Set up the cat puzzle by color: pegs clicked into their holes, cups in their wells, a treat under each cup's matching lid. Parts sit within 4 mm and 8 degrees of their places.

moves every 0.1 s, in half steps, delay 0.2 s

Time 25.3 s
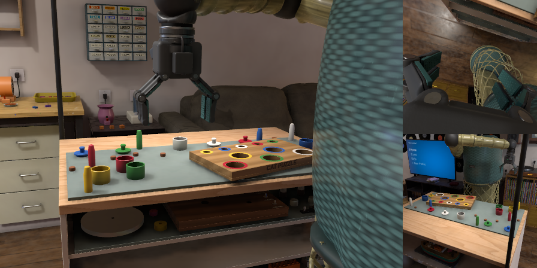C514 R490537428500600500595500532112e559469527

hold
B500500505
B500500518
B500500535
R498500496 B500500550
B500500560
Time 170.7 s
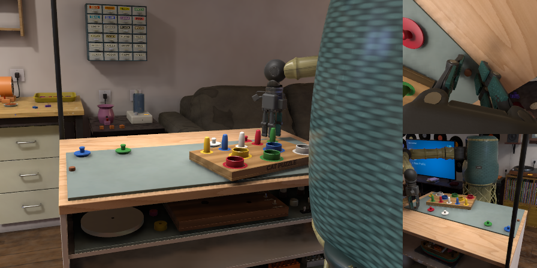C514 R570584611500600499567501575034e681505568

hold
hold
R500498500500500500481
hold
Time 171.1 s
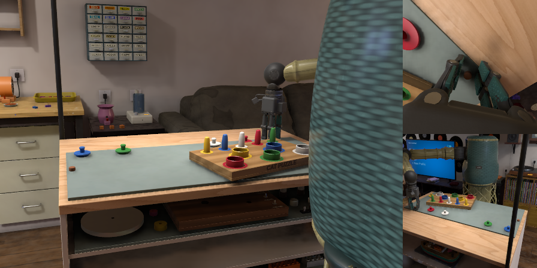C514 R570586611500600500567501575034e680506568

hold
hold
hold
hold
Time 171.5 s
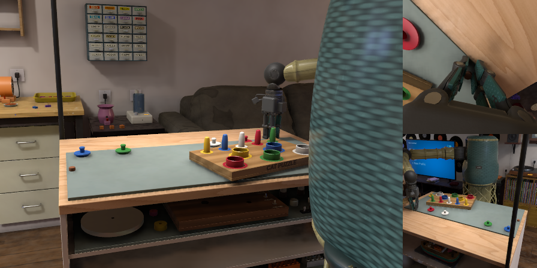C514 R570586611500600499567501575017e680506568

R499478496
R500452493
R496426478e509482495
R491412459e509484495
R487422437
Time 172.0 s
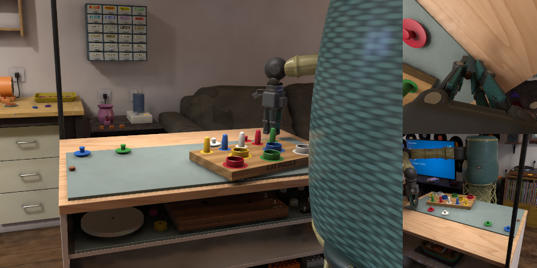C514 R570579610500600500567501575017e681504568

R482438418
R480460405
R478476399
R480488395
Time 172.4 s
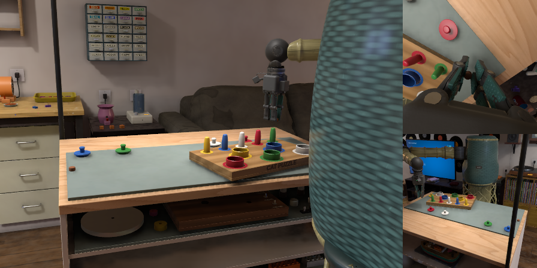C514 R567564595499600500567500575017e684501567

R480496395
R478504393e485502507
R477510394e477508510
R477522401
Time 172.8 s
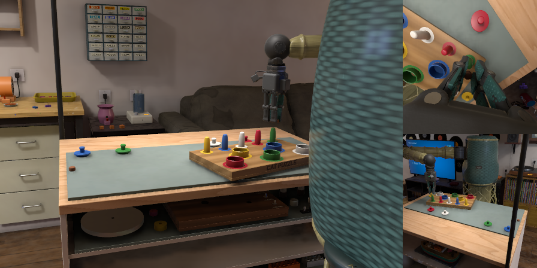C514 R563562572500600500567500575017e683498567

R481532413
R489536443
R494530472
R497518490
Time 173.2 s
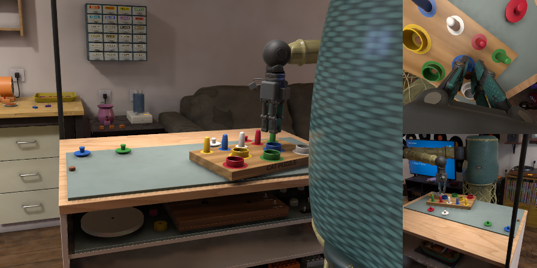C514 R559567553500600500567500575017e678500569

hold
hold
hold
R500510500
R500518500
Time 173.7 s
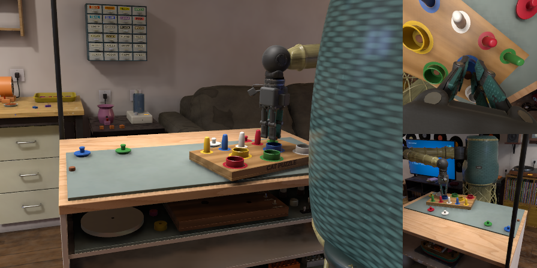C514 R558570550500600500567501575017e677501570

R499518498
R499512498
R499506498
R500502500500500500526
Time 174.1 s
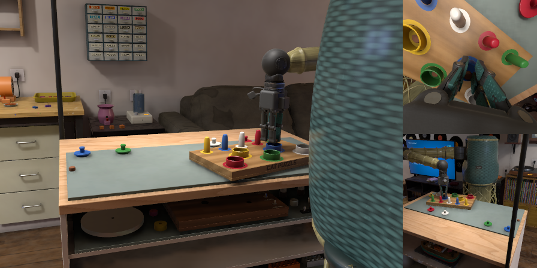C514 R558573551500600499567501575017e676502570

hold
hold
hold
hold
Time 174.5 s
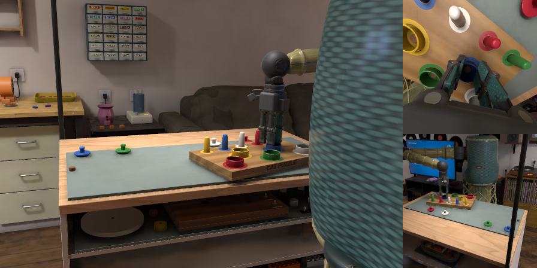C514 R558574551500600499567501575041e676502570

hold
R510486490500500500523
R518472481
R513478485
hold
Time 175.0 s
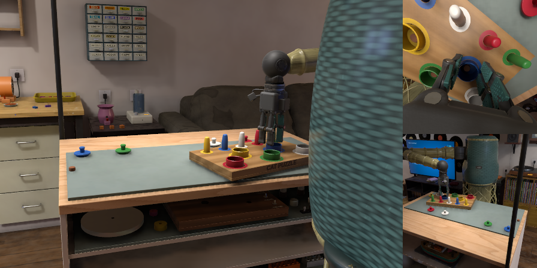C514 R559573550500600499566501575048e677502569

hold
hold
hold
R502498499
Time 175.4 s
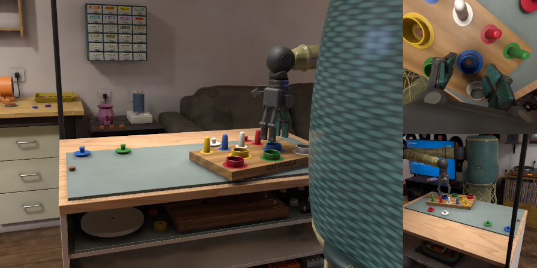C514 R561571548500600499567501575066e679501569

hold
R500500500
hold
R497502500
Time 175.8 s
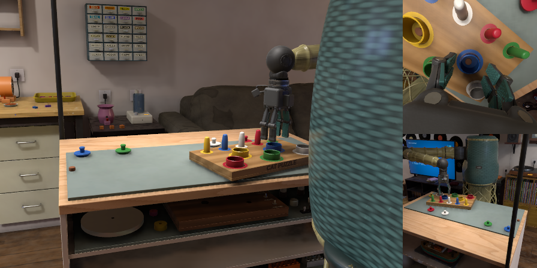C514 R561570548500600499567501575066e679501569

R497512500
R499524498
R499532498e501518502
R500532500
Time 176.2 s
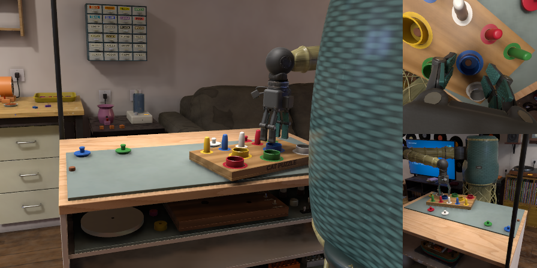C514 R561572548500600499567501575066e679501569

R500520500
R499510498
hold
hold
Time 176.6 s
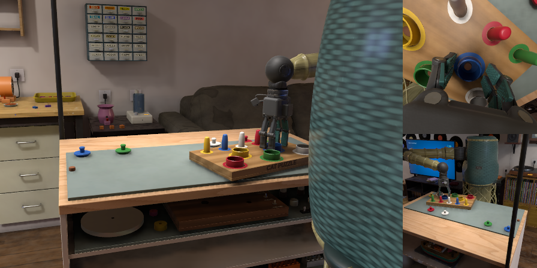C514 R561578548500600499567501575066e679504569

R500500500500500500471
hold
hold
hold
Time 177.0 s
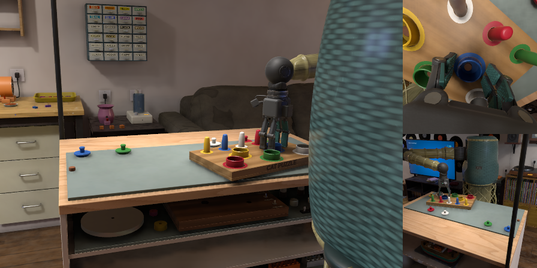C514 R561579548500600499567501575062e678504569

hold
hold
R499480498
R499460498
R502454499
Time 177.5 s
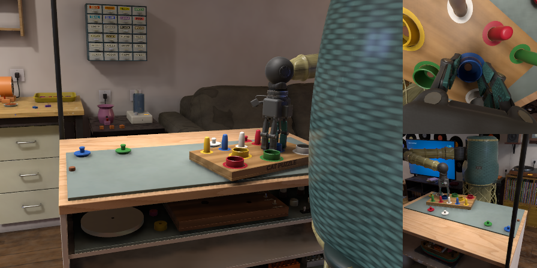C514 R561579548500600499567501575048e678504569

R502458499
R500474500
hold
hold
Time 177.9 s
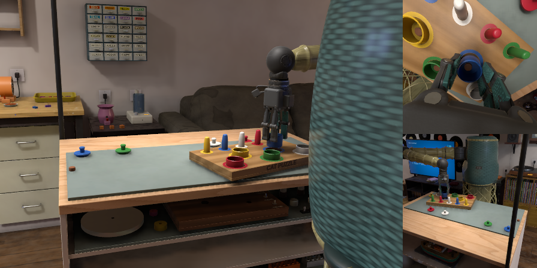C514 R561570548500600499567501575048e680501568

R499500498
hold
R501500502491500505500
R502500506483500508500
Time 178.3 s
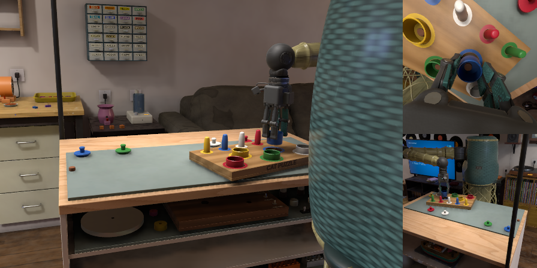C514 R561569548500600499567501575048e679500568

R503500508479500509500
R502500506477500510500
R502500506479500509500
R504500505483500508500
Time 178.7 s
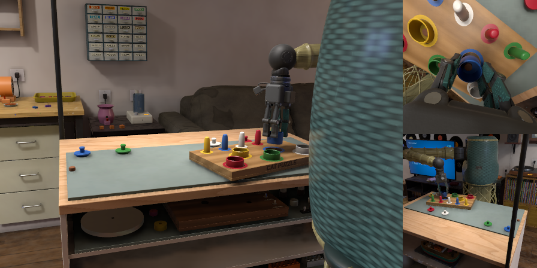C514 R562569549495599486566514574048e684502567

R501500502491500505500
R500500500
R498500497508500497500
R498498494515500493500
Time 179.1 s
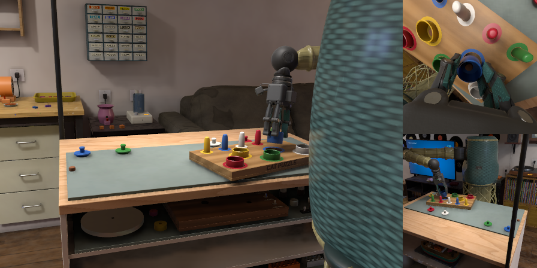C514 R562569550490597476565524572048e688503565

R497496492520500493500e482496509
R495498491521500491500e471498512
R497500492523500490500
R495498494521500491500
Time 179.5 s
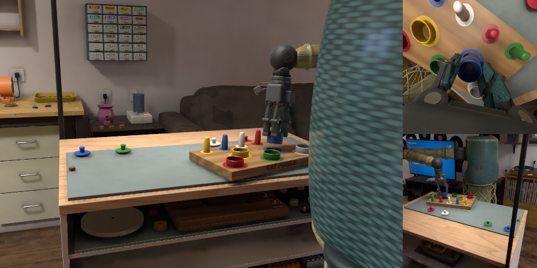C514 R562569549494599487566513574048e685502566

R496498495514500495500
hold
hold
hold
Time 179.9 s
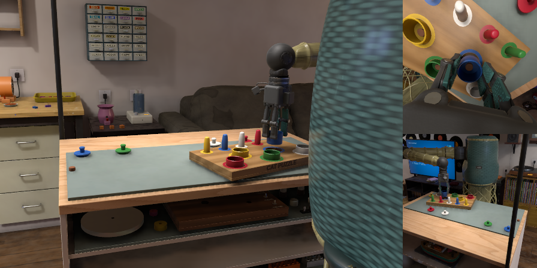C514 R561569548500600500567500575048e680501568

R498512497
R498524497
R499528498
R500526500
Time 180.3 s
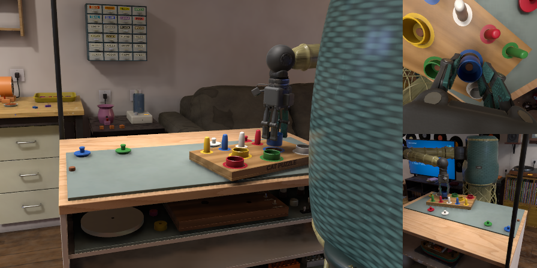C514 R561571548500600500567500575048e679501569

R500524500
R499520498
R499518498
R500514500
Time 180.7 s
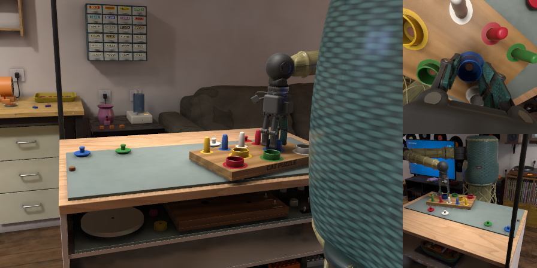C514 R561576548500600500567500575048e679503569

R500508500
hold
hold
R499502498500500500518
hold
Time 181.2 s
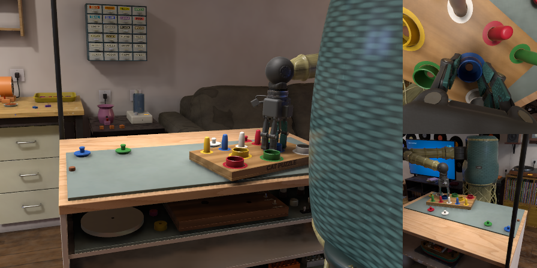C514 R561579548500600500567501575048e678504569

hold
hold
R500486500
R499464498
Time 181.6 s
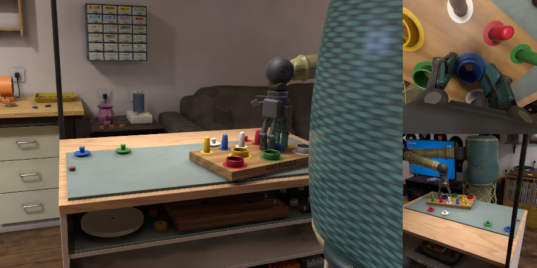C514 R561579548500600499567501575066e678504569

R484444495e484484505
R456432489e459478516
R429444484499500498468e427476526
R410468478e400482531
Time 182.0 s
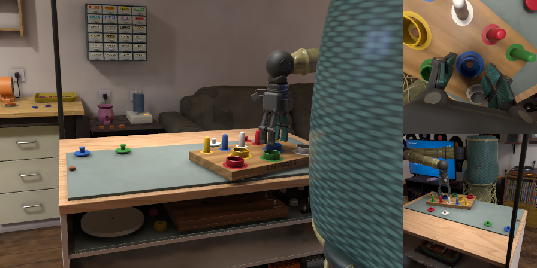C514 R560572548499600500567501575066e678502569

R399486477e388488531
R396498474
R396500474
R396500474501500502500
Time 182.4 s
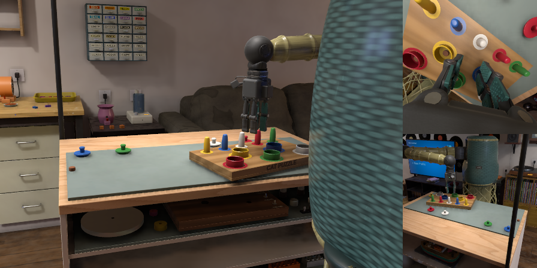C514 R541564544500600499567500575034e657498576

R395500472e386502507
R395500472
R396500476
R396500476
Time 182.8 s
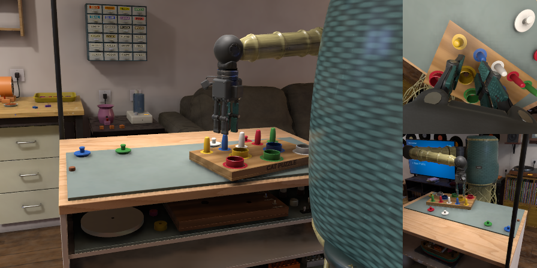C514 R518564538501600499567500575034e631496578

R396500474e393504486
R396500474e398506482
R398500475e403506479
R398500475
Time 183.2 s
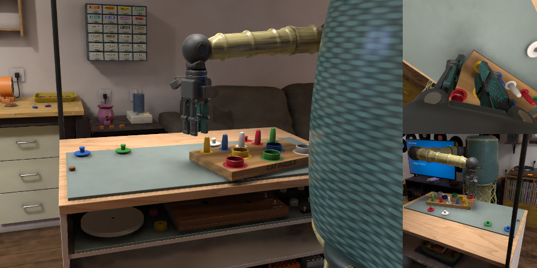C514 R495564532501600499567500575034e606496577

R398500475
R398500475
R398500475
R396500476e409506457
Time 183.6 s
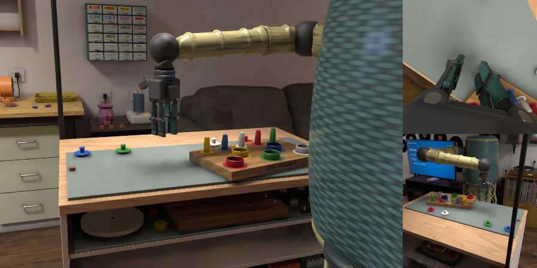C514 R473564526501600499567500575034e584496570

R396500476e411510453
R396502476e409510447
R399504477e413506443
R399504477e411510437
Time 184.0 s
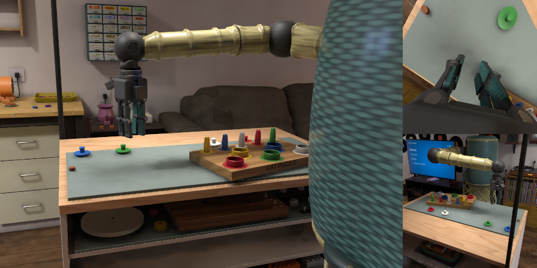C514 R450564521501600499567500575034e563497560

R399512477
R400522478
R410538478
R425554484
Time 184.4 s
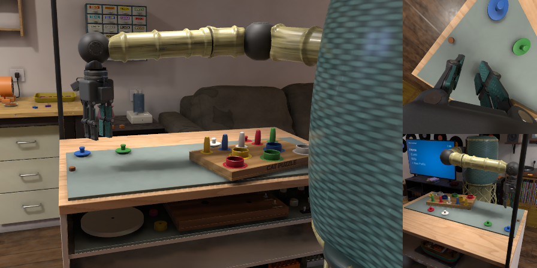C514 R427565515501600499567500575034e543499546

R447558490
R475550497
R494532502
R501514504
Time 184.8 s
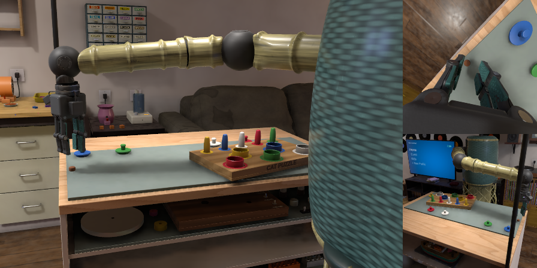C514 R410575511501600499567500575034e528506531

hold
R500500500
hold
R500506500
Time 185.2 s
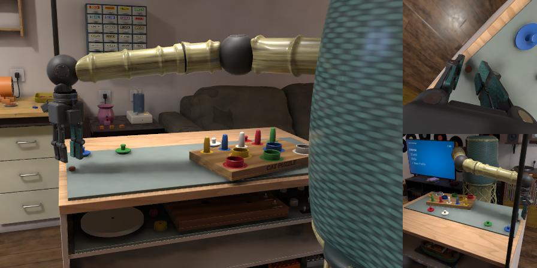C514 R409579511500600499567500575034e527509530

R500516503
R498526501
R500530500
R502524499
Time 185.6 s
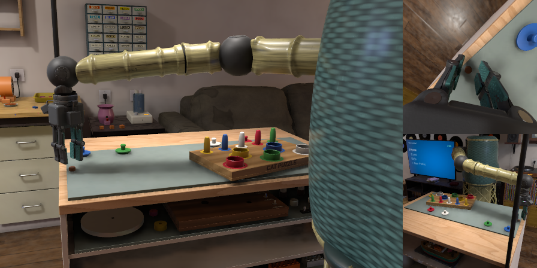C514 R409581511500600499567500575034e527510530

R500514500
R500506500
hold
hold
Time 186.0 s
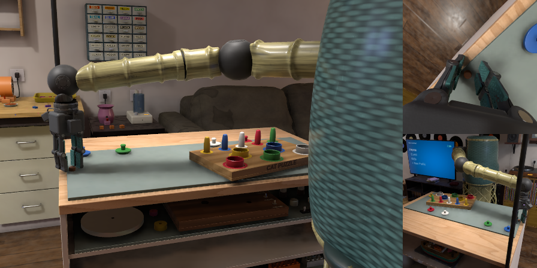C514 R409586511500600499567501575034e527512530

R499498498500500500481
hold
hold
hold
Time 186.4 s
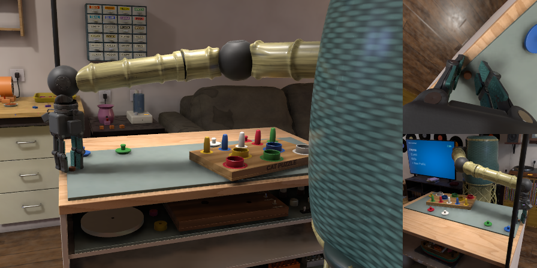C514 R409586511500600499567501575034e527513530

hold
hold
R503474500500502500500
R508446501
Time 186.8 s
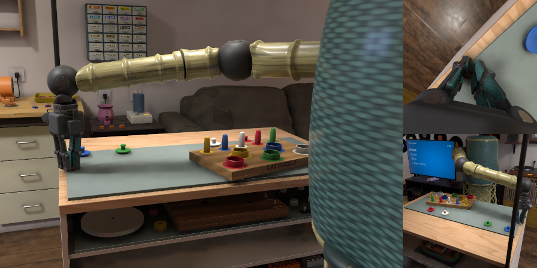C514 R409586511500600499567500575017e527513530

R525422503500504500500
R545414509500506500500
R568424516500506500500
R589442520499506498500
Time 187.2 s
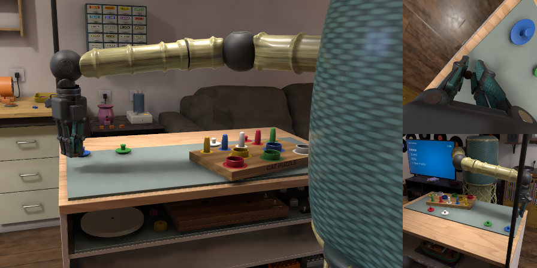C514 R413574512500600500568500573017e530506533

R600462522499506498500
R605478522499506498500e589490573
R610492522499506498500e594494569
R611498523499506498500e597494564
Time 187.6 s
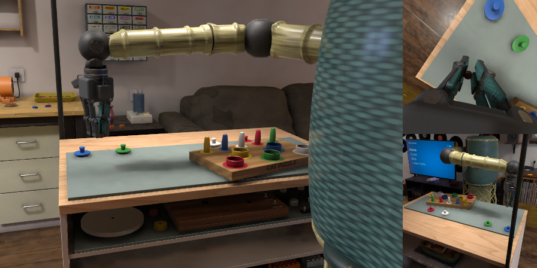C514 R432562516499600500572500570017e545497548

R611500523499506498500
R611500523498506497500
R609500524498506497500
R611502523499506498500
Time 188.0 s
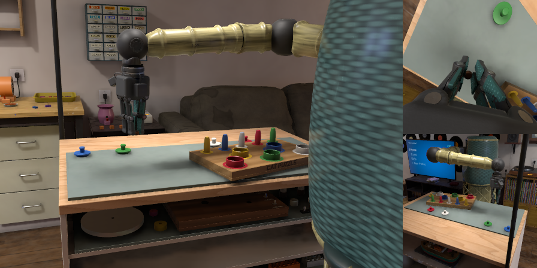C514 R457561521499600500575501566017e567495563

R610504522499506498500e599504537
R610502522e597506531
R610502522500504497500e602500528
R610502522499506498500e605498522
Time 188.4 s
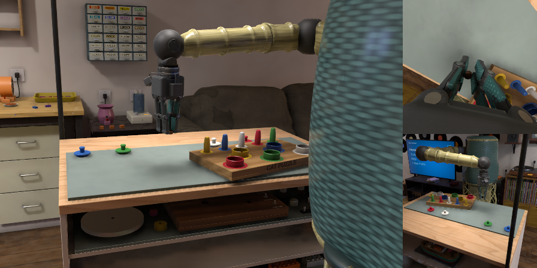C514 R480561526499600500577501563017e589494572

R610502522499506498500e607504518
R611500523499506498500
R611500523498506497500
R610502522499506496500
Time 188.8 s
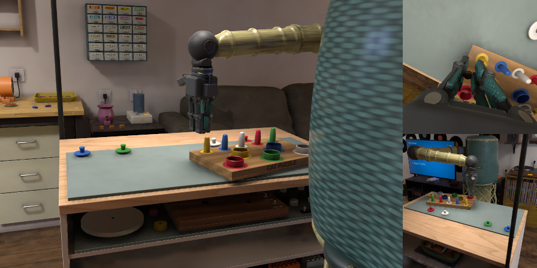C514 R504561531499600500580501560017e613495577

R608502523500506497500e617506498
R610502522499506498500e622512492
R611502523499506498500e625508485
R610500522499506498500e621508477
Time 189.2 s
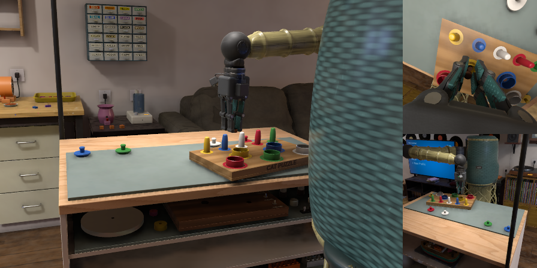C514 R529561536499600500583501556017e638495578

R609502520500506497500e622510472
R610504522500506497500e622514465
R611506523499506498500
R608510523499506498500
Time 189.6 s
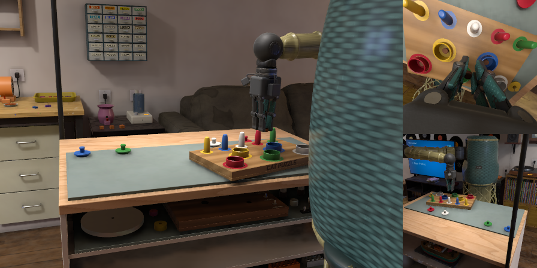C514 R553562541499600500585501553017e666497573

R603520519500506497500
R592528518500506497500
R563534512
R532532506500502500500
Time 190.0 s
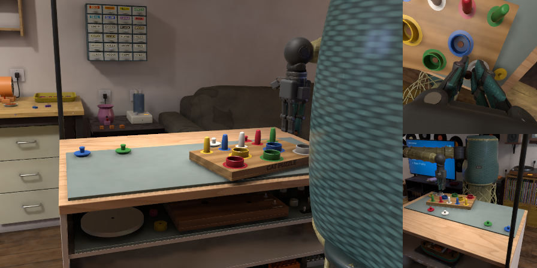C514 R576565545500600500587501549017e692500562

R511520501
hold
hold
hold
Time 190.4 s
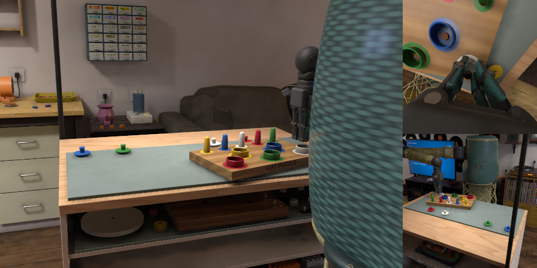C514 R583570547499600499588501547017e703503556

R498500501
R497500500
R499504498
R499512498
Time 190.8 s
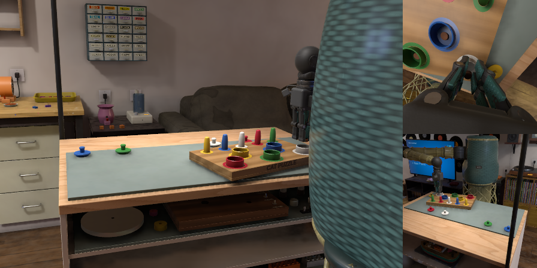C514 R583570547500600499588501547017e703503556

R500516500
R500514500
R499510498
hold
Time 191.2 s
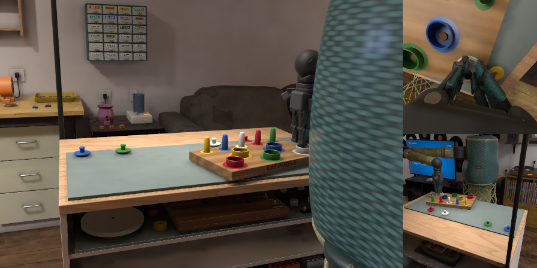C514 R582573547500600499588501547017e702503556

R500502500500500500526
hold
hold
hold
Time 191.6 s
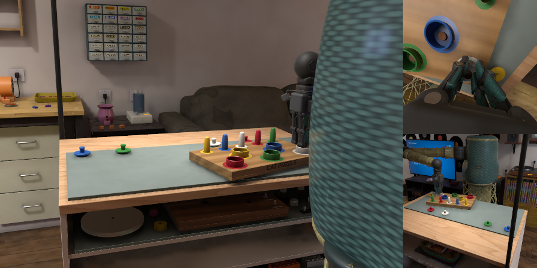C514 R582574547499600499588501547023e702503556

hold
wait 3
R507484500
R519470505502500499489e523500485
R549472515e552508463
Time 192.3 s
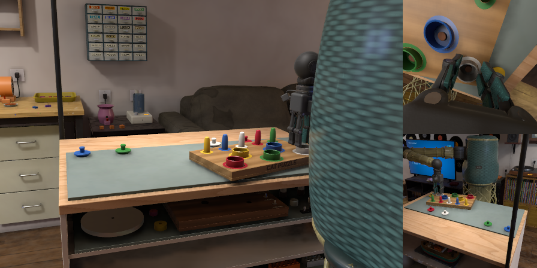C514 R582574547499600499588501547043e702503556

R574484524
R582504525
R570520522
R542526515
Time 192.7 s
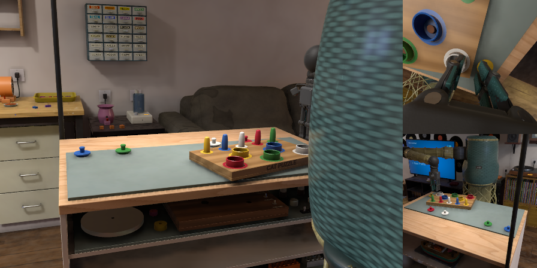C514 R593569550500600500588500547032e713505548

R518524507
R506514501
R502504499500502500500
R499500498
